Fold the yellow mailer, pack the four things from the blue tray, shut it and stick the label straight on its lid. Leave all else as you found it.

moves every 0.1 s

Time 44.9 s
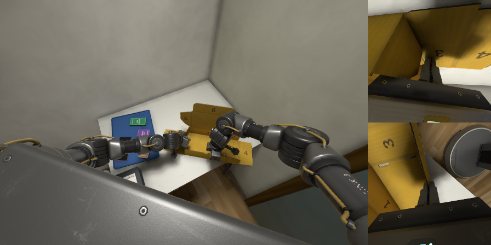C556 R538695328500600499480499402003e581598296 L502703361532579551414501552004e419628306 E518556

hold
hold
R500501502501500500517 L499508502502500501490
hold
hold
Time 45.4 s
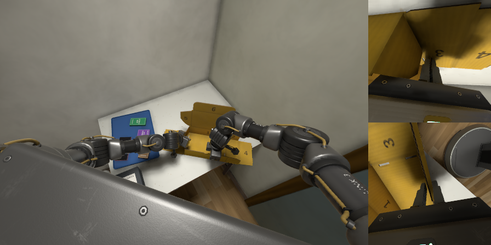C556 R538695328500600500480500402020e581598296 L502703361532579551414502551003e419628306 E518556

hold
R501490501
R501471501
R503467500502504501480
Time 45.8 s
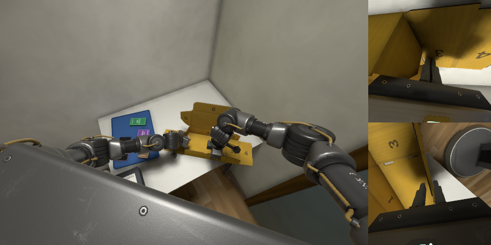C556 R538688328500600501479501402020e583596297 L502703361532579551414501551003e419628306 E518556

R508481497504510503500e527493496
R513496494506515504500
R515501494508517505500
R515501494509517505500
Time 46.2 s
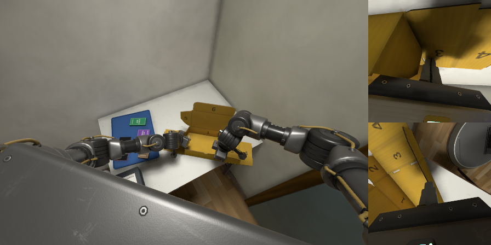C556 R543685325496599511459508409000e595596293 L502703361532579551414501551003e419628306 E518556

R515501493508517505500
R515501494508517505500
R515502494508517505500
R515502495508517505500
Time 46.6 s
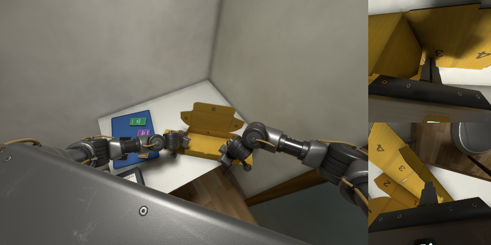C556 R549685323493597524438515423000e607600283 L502703361532579551414501551003e419628306 E518556

R515502494508517505500
R515501494508517505500
R515500494509517505500
R516500495509517505500
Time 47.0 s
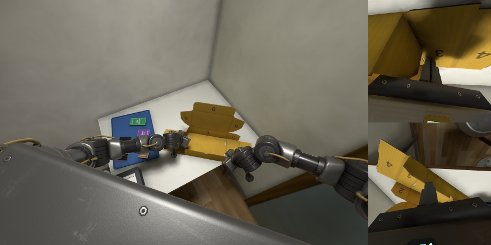C556 R554686320494593537421518442000e616604273 L502703361532579551414501551003e419628306 E518556

R516501494509517505500e521506472
R516501494509517505500
R516501494508517505500
R516501493508517505500
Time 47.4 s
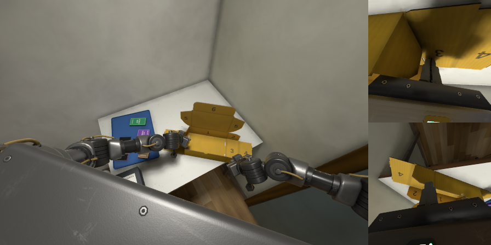C556 R561686317499587548408518465000e623607262 L502703361532579551414501551003e419628306 E518556

R517500494509517505500
R514511495507513504500
R507529498
R503533508501502501500e489509504
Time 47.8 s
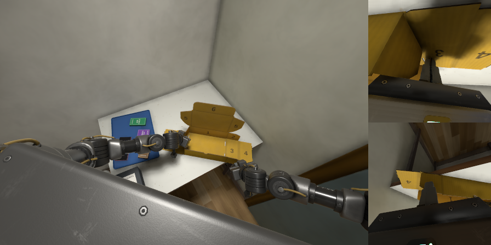C556 R565693315502584555403516480000e625609254 L502703361532579551414501551003e418628306 E518556

R503520522e489504511
R504505533e490499515
R499501535e488500517
R492500534e484502519
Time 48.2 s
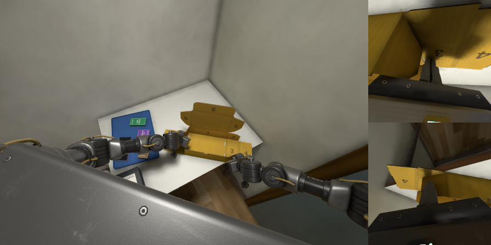C556 R566696327502584555403516480000e621610259 L502703361532579551414501551003e419628306 E518556

R482500531e479505520
R475499526e476506519
R470500519e474508517
R465500511e474509514
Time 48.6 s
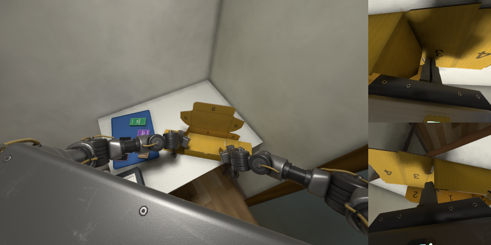C556 R556695336503583555403516480000e612613267 L502703361532580551414502552003e418628306 E518556

R465501501
R473490496 L499508501503500501500
R489470497500501501500
R513463505502504505500
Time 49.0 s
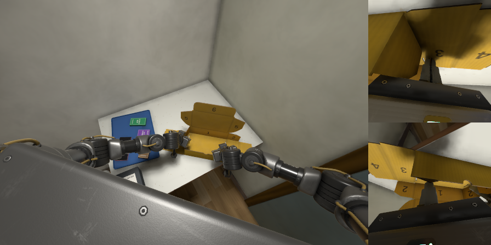C556 R548688336502583555403515481000e607615269 L503703361533579551414502552002e419628306 E518556

R536477512503508510500e532488486
R549494518504511513500e534486483
R552500522504512515500
R546501529504511514500
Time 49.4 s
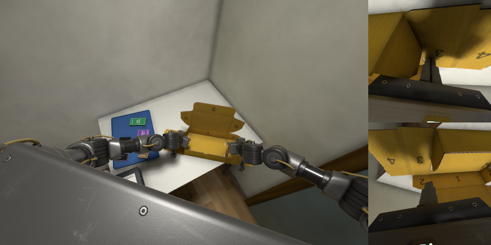C556 R566684343496580560400497496000e619610262 L502703361532579551414501552002e418628306 E518556

R536503540503509512500
R528505549503508510500e492497514
R525506553503508509500e485497521
R518513542502506507500
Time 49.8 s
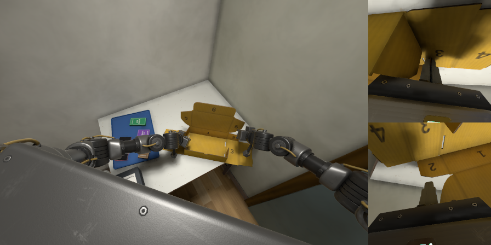C556 R578686361492576564402483507000e618609265 L502703361532579551414501552002e418628306 E518556

R504525522501503504500
R493528498500501501500
R489520476497500499500
R486509465496501498500
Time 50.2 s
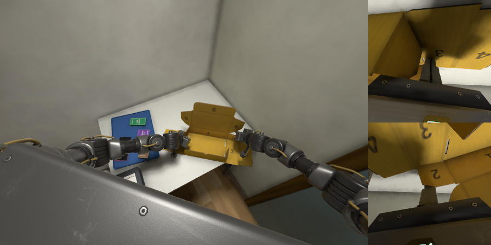C556 R577694359491577563402482509000e612613267 L502703361532579551414501552002e419628306 E518556

R479506464495500498500e506505487
R470505472494500498500
R463503481494500498500
R460502492494501498500
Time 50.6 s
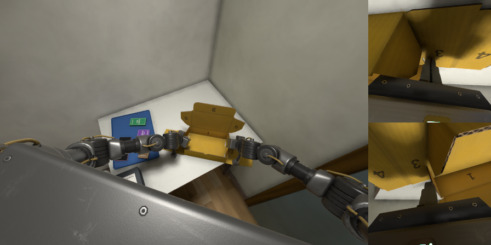C556 R564696349494582557402485511000e611615264 L502703361533579551415502552002e418628306 E518556

R460501504493501498500
R467500518493500498500
R474500530493500498500
R484500528495500498500
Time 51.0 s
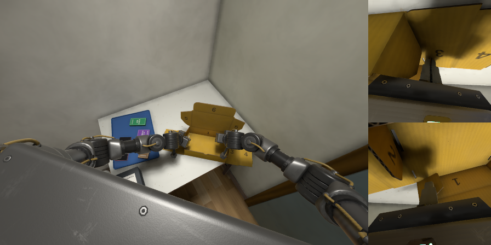C556 R552696357497587550402489513000e598617273 L502703361533579551415502552002e419628306 E518556

R492500516
Re497496507 L499508501
hold
hold
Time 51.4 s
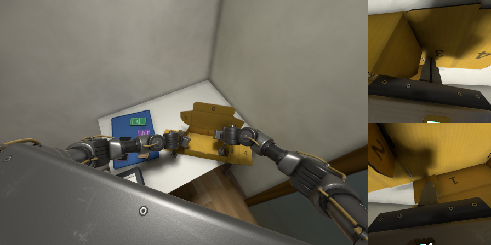C556 R551696359497587549401489513000e594615278 L502703362532580552414501551002e419628306 E518556

hold
R501486502
R503473499
R513471486500501503500
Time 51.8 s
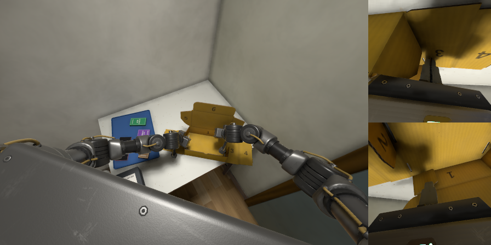C556 R552688358497587549401489513000e597614277 L502703361532579552414501551003e419628306 E518556

R524481470500501506500
R532485461500501507500e548500462
R534486460500501507500e548496460
R538491467500501508500e545493461
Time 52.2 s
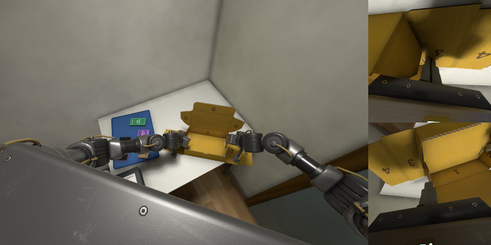C556 R563682343490586549403480515000e613614265 L502703361532579551414501551002e419628306 E518556

R542499475500501509500e540491462
R548504484500501509500 L499508501502500499500
R550508489500501509500 L499508501502500496500
R552509492501501509500 L499509501501500495500
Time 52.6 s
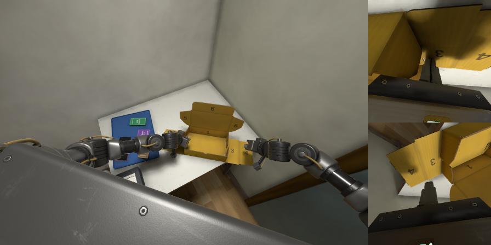C556 R582684336480584550407468516000e627610251 L502703361535579551414505551003e418628306 E518556

R551511493501501509500 L499509501501500495500
R547515493500501509500 L499509501501500495500
R542522495500501509500 L499509501502500495500
R524535497500501508500
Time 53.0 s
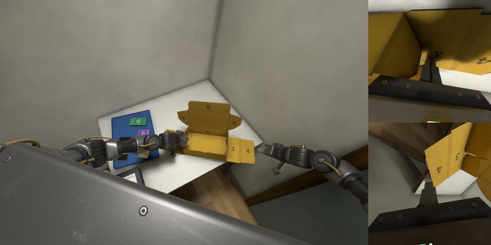C556 R600690333470581551412456517000e632607243 L502703361541577549415512551002e416628305 E518556

R504544500500501507500
R478535505e478518512
R463518508e482514511
R465495508500500496500 L500508501503500502500
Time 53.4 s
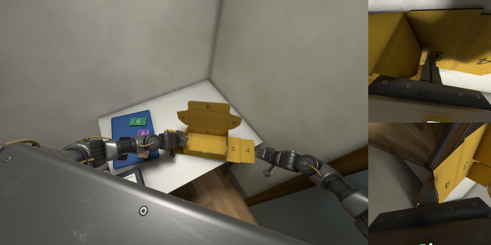C556 R593701335467579551414453518000e625614247 L502703361541577549415512551003e415628304 E518556

R475480505499500493500 L500509501503500505500e507501501
R476471505 L500509501504500506500e509501501
R477471505500500497500 L500510501504500505500e509502500
R478473506500500493500 L499510501504499506500
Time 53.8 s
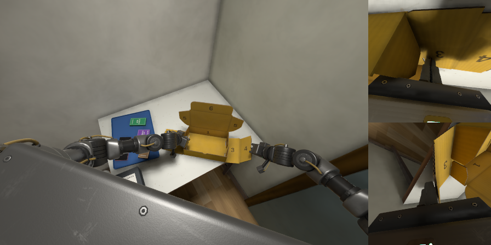C556 R584691337473582551411459518000e626612247 L503703361537578550415507552003e417628306 E518556

R477476506500500487500 L499510501504499507500
R476479506499500484500
R475480506499501483520
R478481506499501483500 L498511502503500503500
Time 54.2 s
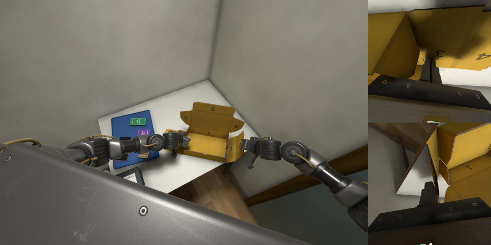C556 R574682339491586550404479519005e623612254 L502703361533579551414503551003e418628306 E518556

R482482505499501483540
R484484505499500484500
R484487505499500487535
R485492505499500492500e480502520
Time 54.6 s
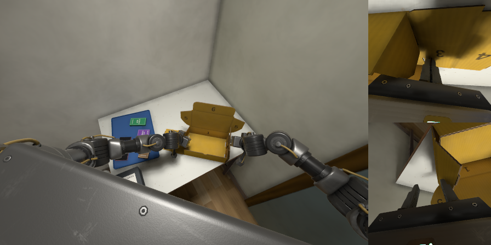C556 R568676340508587549402498520060e615613263 L502703361533579551414502551002e419628306 E518556

R486497506
R484506507497500499500
R481512509494501501500
R478518511492500502500
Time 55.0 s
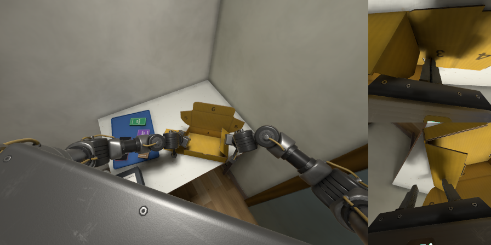C556 R561678342509589545402500520061e607615270 L502703362533579551414502551002e418628307 E518556

R479522511491500502500
R483525510491500502500
R488526509492500502497
R495526507496500501500
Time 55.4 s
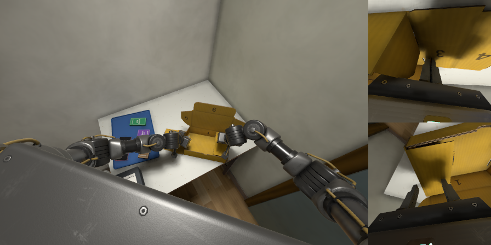C556 R555688345507594534402500520058e597615276 L503703361532580551414502551002e419628307 E518556

R500526506500500500500
R502527505502500500500e498501500
R503527505503500500492
R504525506504500499500
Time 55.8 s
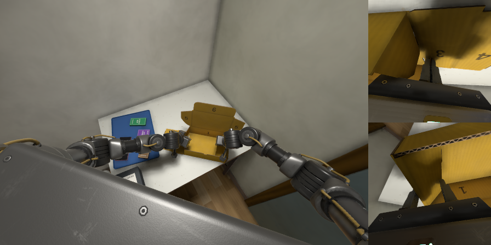C556 R556698347507593537402500520050e595616276 L503703362532580551414502551002e419628307 E518556

R506522505505500498486
R507514503506500498500
R506507501506500499490
R508503500503500500464
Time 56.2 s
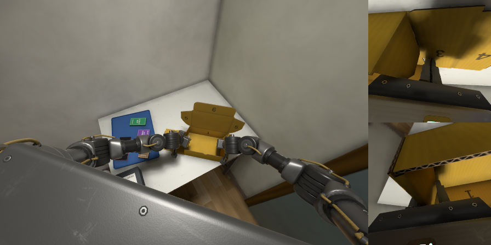C556 R558702348509589544402500520029e597617274 L503703362532580551414502551003e419628307 E518556

R509502500501500500500 L498510501
R507502500 L498508501
R505502500 L498505501
R502502501 L498504502
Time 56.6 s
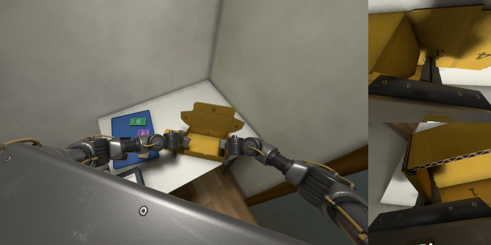C556 R560702347509589545402500521009e599617272 L502703361532580551414501551003e419628306 E518556

hold
hold
R499504501502499500497
R499506501505499499500
R499508501507499499500
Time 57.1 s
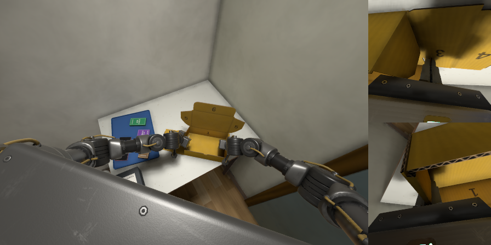C556 R561702347510588547402500521010e599617272 L502703361532580551414501551002e419628306 E518556

R499511500507499499508
R499513499506498499500
R498512499506499499500
R498513498507499499500
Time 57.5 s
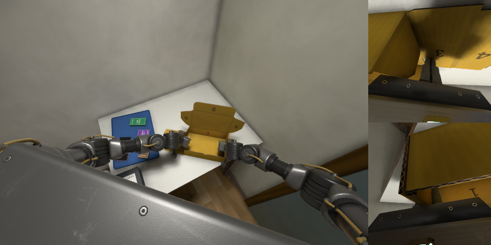C556 R561703348512584553402500521010e600618271 L502703361532580551414501551002e419628306 E518556

R498514498508498498510
R498515497507498498506
hold
hold
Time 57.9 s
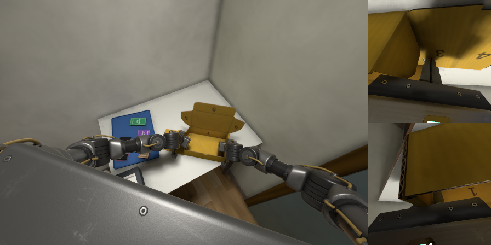C556 R561703349511582555402500520016e600618271 L503703361532580551414501551002e419628307 E518556

hold
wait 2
R500510496505500498500 L499504503503501500510
R500504496e503499499
R500499497
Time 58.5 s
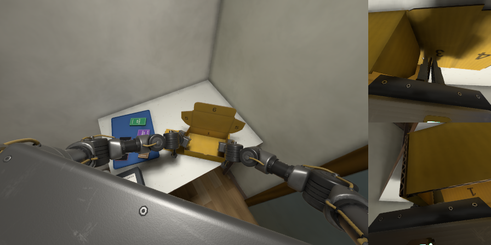C556 R560702347511582556402500520016e601617270 L503703361532580551414502551012e419628306 E518556

R500495499505500499484 L499501502
R500495500 L503486500
L508468499
L516458499
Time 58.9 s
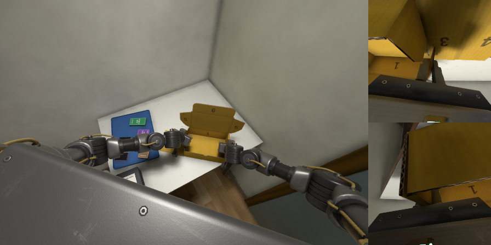C556 R560701347512580558402500520009e602617269 L505695360532579552414501552013e417628306 E518556

L516460496501499500488
L499468488496497496500e488499496
L477475482490495492500e470499485
R500503500 L461484483487495489500e460497480
